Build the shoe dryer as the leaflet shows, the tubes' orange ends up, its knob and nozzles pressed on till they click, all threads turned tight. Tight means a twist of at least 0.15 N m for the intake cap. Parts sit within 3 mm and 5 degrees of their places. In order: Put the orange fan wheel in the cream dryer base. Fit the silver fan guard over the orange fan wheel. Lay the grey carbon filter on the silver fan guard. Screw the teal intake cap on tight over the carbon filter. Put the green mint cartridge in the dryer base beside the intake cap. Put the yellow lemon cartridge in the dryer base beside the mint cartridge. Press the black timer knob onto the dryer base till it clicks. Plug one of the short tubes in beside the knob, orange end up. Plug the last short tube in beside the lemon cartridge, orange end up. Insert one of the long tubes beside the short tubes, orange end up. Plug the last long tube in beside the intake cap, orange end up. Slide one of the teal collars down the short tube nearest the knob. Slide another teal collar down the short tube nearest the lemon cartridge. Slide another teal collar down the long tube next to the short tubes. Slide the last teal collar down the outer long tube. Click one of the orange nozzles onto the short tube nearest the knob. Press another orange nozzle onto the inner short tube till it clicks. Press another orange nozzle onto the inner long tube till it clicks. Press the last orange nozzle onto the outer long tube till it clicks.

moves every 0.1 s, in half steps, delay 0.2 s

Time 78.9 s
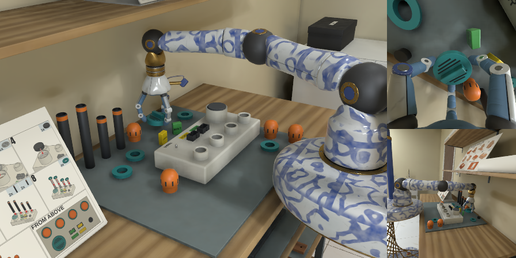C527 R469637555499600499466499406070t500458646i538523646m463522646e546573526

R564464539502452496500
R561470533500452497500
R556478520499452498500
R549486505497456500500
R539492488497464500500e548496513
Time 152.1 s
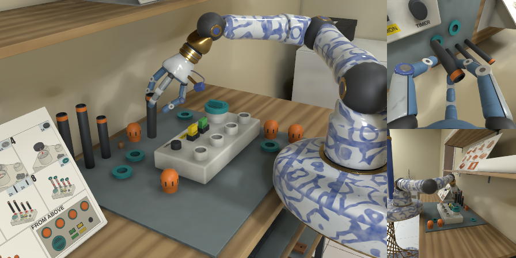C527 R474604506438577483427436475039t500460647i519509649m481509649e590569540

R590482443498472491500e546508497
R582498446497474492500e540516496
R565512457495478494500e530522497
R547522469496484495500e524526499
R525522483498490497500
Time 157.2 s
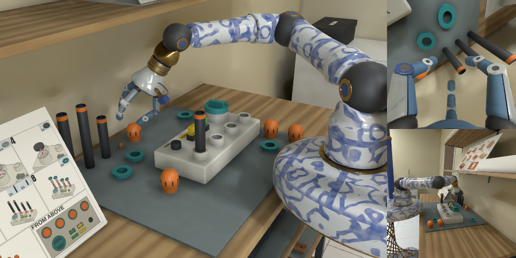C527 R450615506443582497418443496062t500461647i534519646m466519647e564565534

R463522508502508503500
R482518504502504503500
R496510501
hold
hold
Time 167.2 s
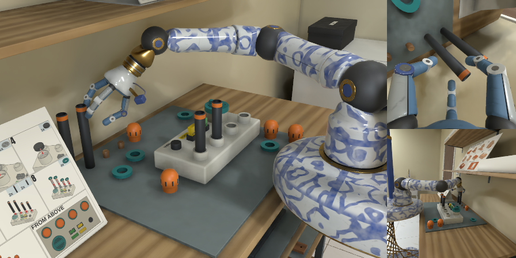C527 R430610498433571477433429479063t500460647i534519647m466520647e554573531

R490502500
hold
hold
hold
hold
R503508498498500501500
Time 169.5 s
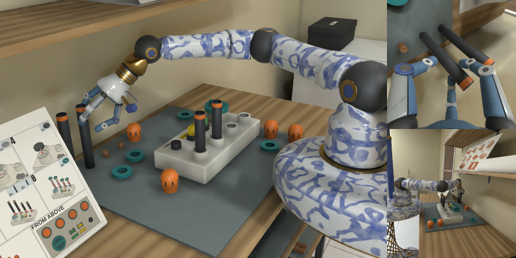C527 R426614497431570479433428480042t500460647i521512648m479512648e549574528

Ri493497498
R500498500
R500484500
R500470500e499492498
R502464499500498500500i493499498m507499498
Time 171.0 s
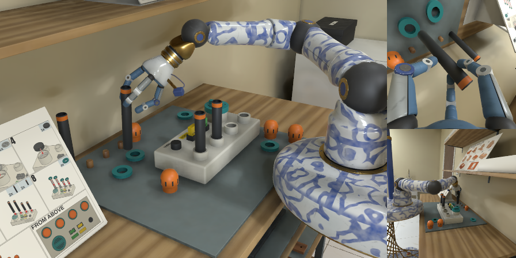C527 R458603504428565477442425468039t500461647i520509649m481509649e579571539

R596450542499492498500e590504496
R597446543498490497500e579506491
R598446541498490497500e570508489
R602454537496490495500e572506485
R607462531495488494500e569508482
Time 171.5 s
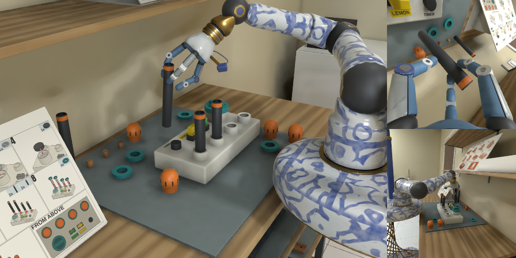C527 R486590515430566472445425463039t500461647i520509649m481509649e606573539

R612474524494486492500e565518480
R610488518495486491500
R602502514495486491500
R586518509494486492500
R562532508495490494500e531534484
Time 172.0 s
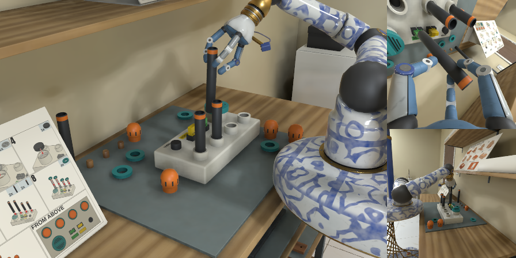C527 R516583522437568463445427460039t500461647i520509649m481509649e626577533

R536538505498492494500
R516530501
R506520501
hold
R500502500
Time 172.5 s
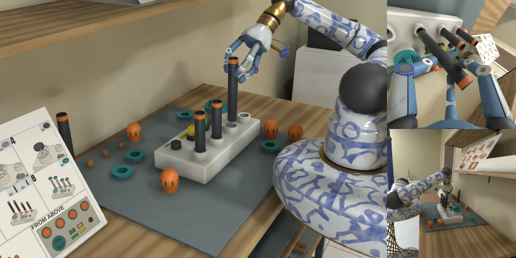C527 R528591523443570457445428458039t500461647i520509649m481509649e634584529

hold
hold
hold
R497502500
R496504498
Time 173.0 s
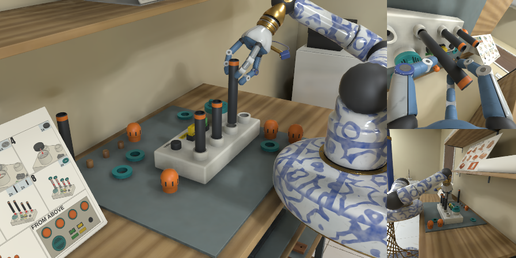C527 R528592523443570457445428458039t500461647i520509649m481509649e634585529

R495506496
R498508497
R499510498
R499510498
R500510500
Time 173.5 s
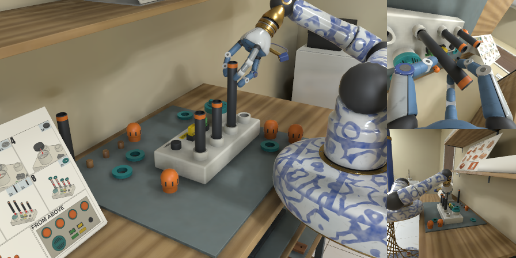C527 R527594523443570457445428458039t500461647i520509649m481509649e634585529

R500510500
R500510500
R500510500
R500510500
R500510500
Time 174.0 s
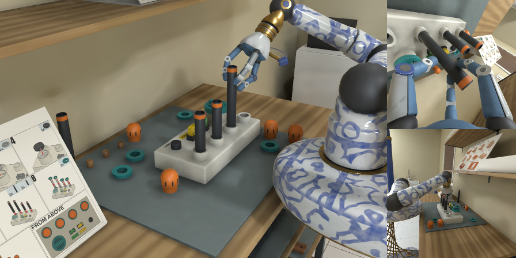C527 R527597523443570457445428458039t500461647i520509649m481509649e634587529

R500510500
R502510499e499512498
R502508499
hold
hold
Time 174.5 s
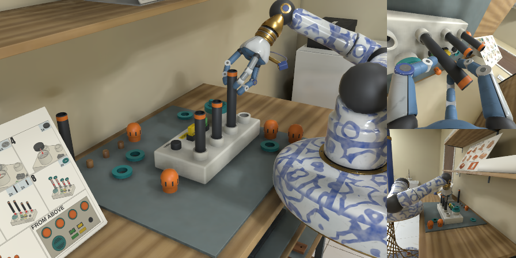C527 R527600522443570457445428458039t500461647i520509649m481509649e634589528

hold
R500498500i496500499m503500499
R501494502i499500500m501500500
R504492505t500499500i501501500m499501500
R512488509t500498500i502501500m499501500
R525470519503500500500t500497500m498501500
R534452527507498502500t500496500i502502500m498502500
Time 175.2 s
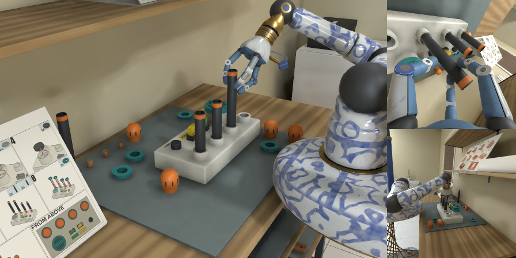C527 R528599523443570457444428458040t500461647i521510649m480509649e635589528

R530444525514498502500t500492500i509507499m491507499
R512442516522498503500i513509498m487509498e501462502
R483442501528496504500t500497500i510507498m488508498
R455448487529494505500t500501500m493505499
R427454471532494505500t500503500
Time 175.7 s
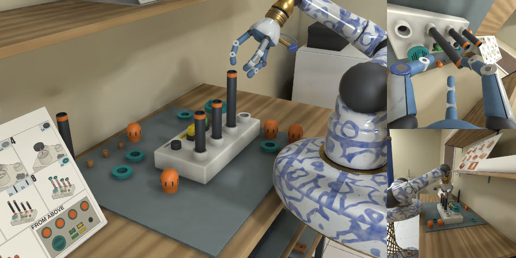C527 R534586529442573464446433449058t500453647i529515648m473515648e637581527

R407464458534496504500t500504500e440434524
R398484447531496504500t500504500e432440523
R396502441531494504500t500505500e424442519
R400518436528494504500t500505500e421444513
R404530432526494500500e416448509
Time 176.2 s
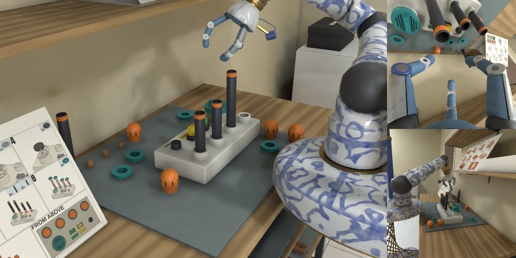C527 R514576521441579484451450429065t500456647i534519647m466519647e623564533

R410540433523494500500e407452504
R413548434523496500500e402456498
R417554433522496498500e394460491
R417556433520494500500e388466483
R420558436519494498500e384476478
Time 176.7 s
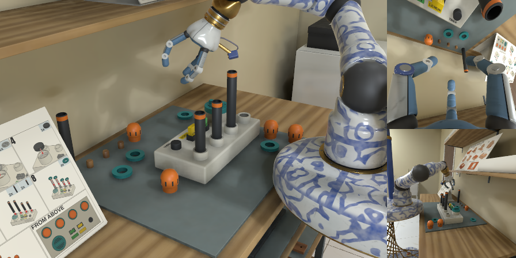C527 R487585503442581501456469416062t500461647i534519647m466519647e598549535

R424558438519496498500e383484470
R424558438520496497500e379492462
R422556442520494497500e379500452
R418552447520494497500e383506444
R415548452522496496500e387514436
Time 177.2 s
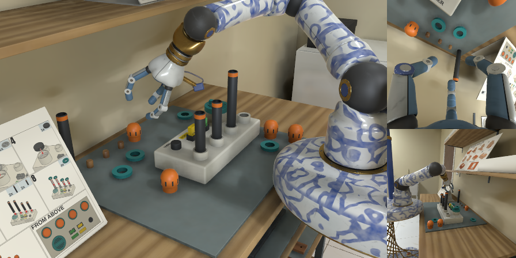C527 R465600486444581514460487409062t500461647i534519647m466519647e565543527

R410540459525496496500e391520428
R406530467528496496500e401520422
R412512488528498496500e421518427
R421496506526498498500e444512437
R425488521526498498500e453514443
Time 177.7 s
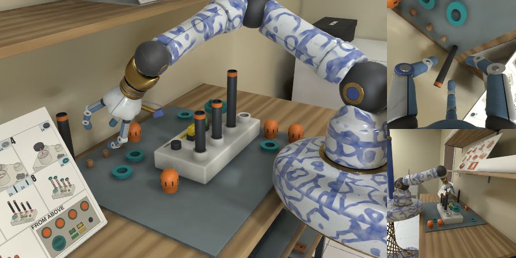C527 R441612473446579529464510407062t500461647i534519647m466519647e535546509

R427486529527498499500e458518446
R439496529523500500500e466520456
R454506526517500499500
R471512518510500500500
R486516511506500501500
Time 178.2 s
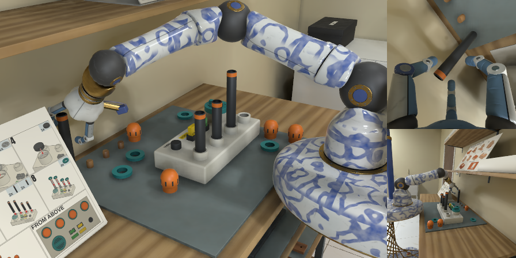C527 R421609478447572545466531411062t500461647i534519647m466519647e522551493

hold
R500504503
hold
hold
hold
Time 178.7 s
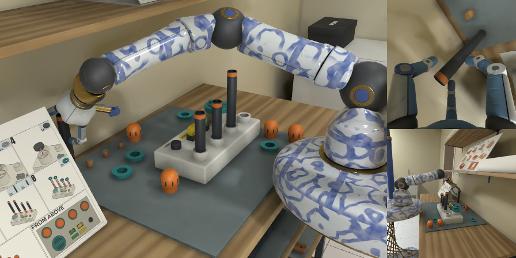C527 R416611481447570549467536413062t500461647i534519647m466519647e519553490

hold
hold
hold
hold
hold
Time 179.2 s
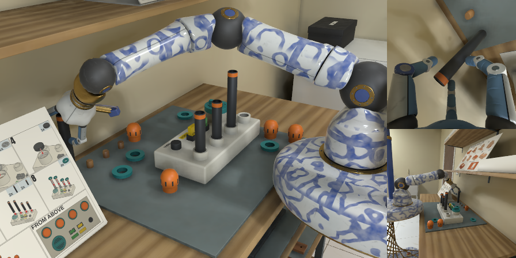C527 R416611481447570549467536413062t500461647i534519647m466519647e519553490

hold
hold
R503508498
R506514498
R504512499
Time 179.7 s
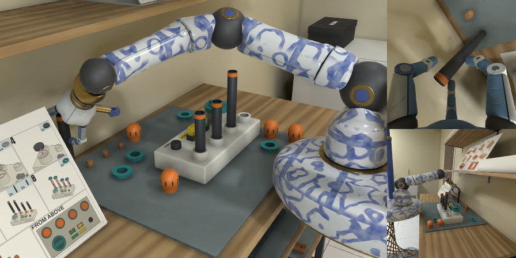C527 R416611481447570549467536413062t500461647i534519647m466519647e519553490

R501508502
hold
R500500500
hold
hold
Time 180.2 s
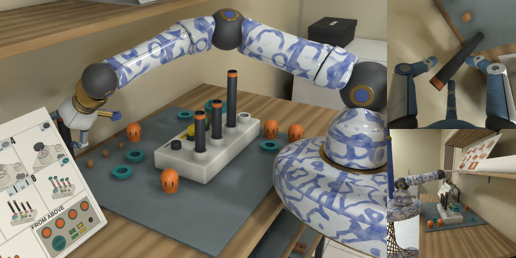C527 R417614481447569549467536413062t500461647i534519647m466519647e519554491

hold
hold
hold
Rt500510500m506497500
Rt500507501m504498502
Rt500508501m504498502
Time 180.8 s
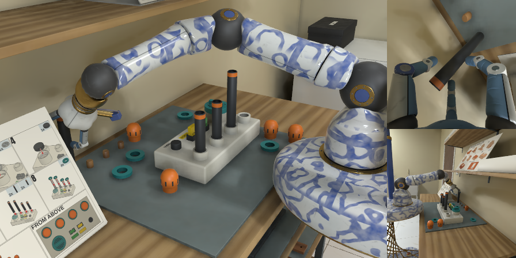C527 R417614481447569549467536413062t500461647i534519647m466519647e519554491

Rt500508500m504498501
Rt500510499m505497500
Rt500508499m506497500
Rm506497500
Rm506497500
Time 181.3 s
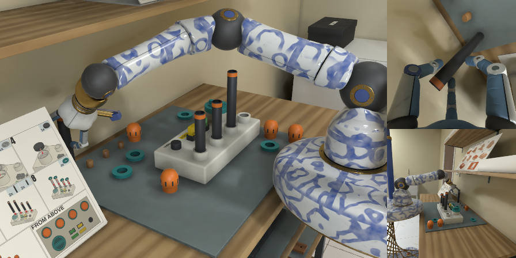C527 R417614481447569549467536413048t500474647i534519647m472516649e519554491

Rm506496499
Rm507496499
Rt500501500m507495498
Rt500503499m507495498
R500496500t500504499
